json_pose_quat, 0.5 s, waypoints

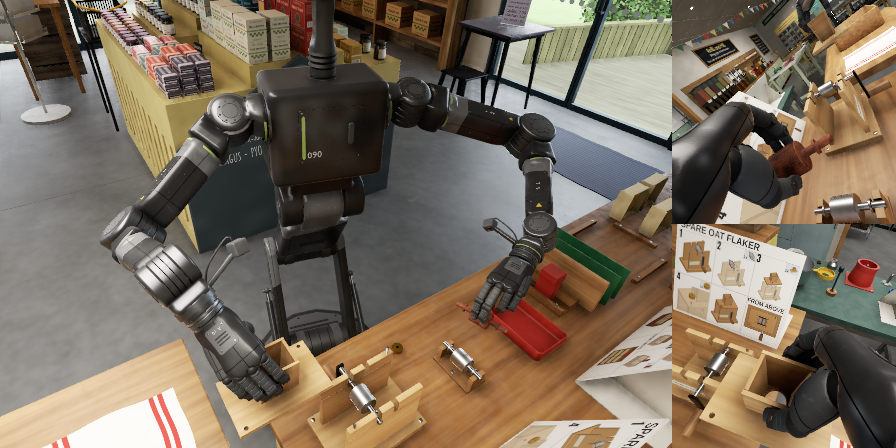R 535 -239 273, -12 43 -89, 96 27 0, 49, tips 14 14 124, 21 79 125, 4 79 125, -13 79 121, -27 75 109. L 480 216 186, 25 -42 -87, -46 74 -49, 32, tips 15 -23 124, 23 -70 125, 6 -70 125, -10 -42 56, -22 -41 51. Base. Camera 953 -279 884, -75 25 -61, 30 95 3
{"right": {"position": [0.535, -0.239, 0.273], "rotation": [0.184, -0.588, -0.775, -0.139], "gripper": 0.049, "thumb": [0.014, 0.014, 0.124], "index": [0.021, 0.079, 0.125], "middle": [0.004, 0.079, 0.125], "ring": [-0.013, 0.079, 0.121], "little": [-0.027, 0.075, 0.109]}, "left": {"position": [0.480, 0.216, 0.186], "rotation": [0.067, -0.265, 0.930, -0.247], "gripper": 0.032, "thumb": [0.015, -0.023, 0.124], "index": [0.023, -0.070, 0.125], "middle": [0.006, -0.070, 0.125], "ring": [-0.010, -0.042, 0.056], "little": [-0.022, -0.041, 0.051]}, "base": [0.000, 0.000, 0.000]}

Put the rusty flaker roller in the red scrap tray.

{"right": {"position": [0.534, -0.239, 0.273], "gripper": 0.034, "thumb": [0.015, 0.036, 0.120], "index": [0.020, 0.066, 0.124], "middle": [0.004, 0.072, 0.124], "ring": [-0.013, 0.076, 0.121]}, "left": {"position": [0.443, 0.397, 0.134], "rotation": [0.042, -0.385, 0.915, -0.107], "gripper": 0.017, "thumb": [0.017, -0.052, 0.115], "index": [0.022, -0.057, 0.121], "middle": [0.005, -0.057, 0.120], "little": [-0.021, -0.041, 0.051]}}
